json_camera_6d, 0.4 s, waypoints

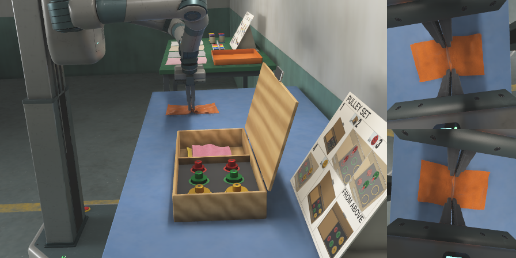R -9 -96 1927, 4 88 46, 100 -5 0, 4. L -14 -126 2016, 4 98 20, -100 4 0, 4. Base. Camera 1379, -4 -94 -33
{"right": {"position": [-0.009, -0.096, 1.927], "rotation": [-0.021, -0.464, 0.886, 0.999, -0.045, 0.000], "gripper": 0.004}, "left": {"position": [-0.014, -0.126, 2.016], "rotation": [0.013, 0.195, -0.981, -0.999, 0.042, -0.005], "gripper": 0.004}, "base": [0.000, 0.000, 0.000]}

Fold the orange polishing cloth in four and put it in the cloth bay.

{"right": {"position": [-0.013, -0.130, 1.915], "rotation": [-0.020, -0.463, 0.886, 0.999, -0.043, 0.000], "gripper": 0.006}, "left": {"position": [-0.017, -0.159, 2.004], "rotation": [0.013, 0.195, -0.981, -0.999, 0.042, -0.005], "gripper": 0.006}, "base": [0.000, 0.000, 0.000]}
